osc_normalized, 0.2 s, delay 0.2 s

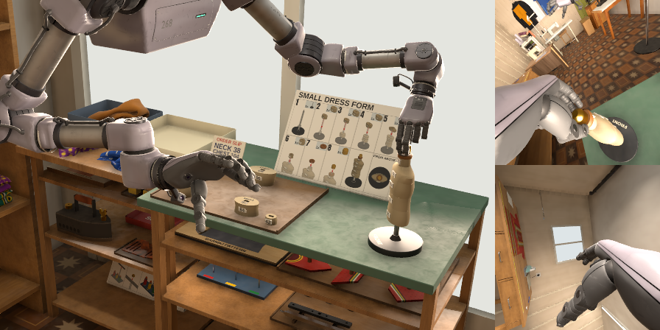R 381 -298 401, 80 -52 -32, 58 49 65, 96, tips 15 -12 123, 26 105 124, 5 106 125, -16 106 122, -40 102 103. L 460 450 288, 0 0 -100, -8 100 0, 33, tips 15 -23 124, 23 -71 125, 5 -71 125, -11 -40 65, -27 -38 59. Base. Camera 937 -1163 896, -47 80 -38, 86 52 2

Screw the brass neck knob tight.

[0.000, 0.000, 0.000, 0.000, 0.000, 0.000, -1.00, 0.000, 0.000, 0.000, 0.000, 0.000, 0.000, 0.000, 0.000, 0.000, 0.000, 0.000, 0.000, 0.000, 0.000, 0.000, -0.001, 0.000, -0.003, 0.006, -0.005, 0.673, 0.33, 0.002, -0.007, 0.000, 0.000, 0.000, 0.000, 0.000, 0.000, 0.000, 0.000, 0.000, 0.000, 0.000, 0.000, 0.000, 0.000, 0.000, 0.000]
